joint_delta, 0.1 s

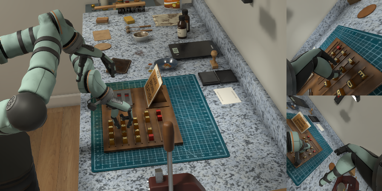R joints 115 83 -60 120 134 -115 103, 419 -207 326, 0 0 -100, 100 0 0, 81, tips 13 -10 103, 18 89 104, 3 90 105. L joints 110 24 -93 92 87 -79 113, 509 -89 59, -1 0 -100, -99 17 1, 10, tips 12 -24 104, 13 -55 105, 6 -36 62. Torso joints 237. Base. Camera 261 -1457 952, 20 85 -49, 96 -27 -6

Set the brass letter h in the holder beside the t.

R500500500500500500500500 L497499499500496501502501t500502500i500499500m500500500 B500500500
